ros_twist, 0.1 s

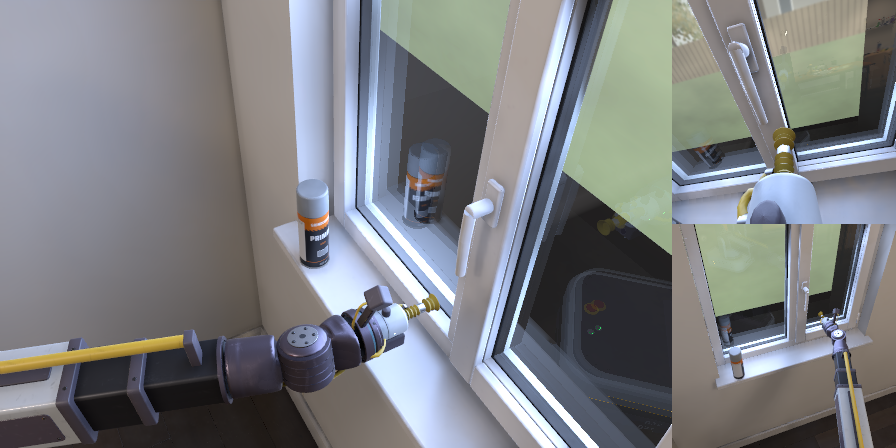R 429 -694 342, 70 -71 0, -71 -70 0, 40. Camera -152 -732 1010, 70 21 -68, 29 -96 0

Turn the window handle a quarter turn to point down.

twist: {linear: {x: 0.005, y: 0.006, z: -0.001}, angular: {x: 0.00, y: 0.00, z: 0.00}}
gripper: {position: 0.040}
